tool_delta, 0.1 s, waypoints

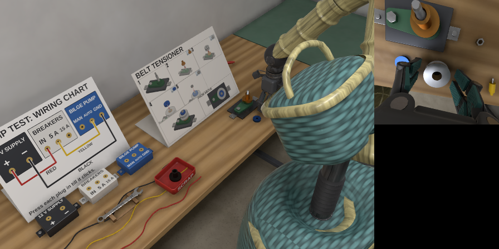R 274 997 1149, 0 100 -1, 75 0 66, 76. Base. Camera 1874, -4 69 73, 100 6 0

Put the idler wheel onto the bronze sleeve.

R501500508500501499500 B500500500
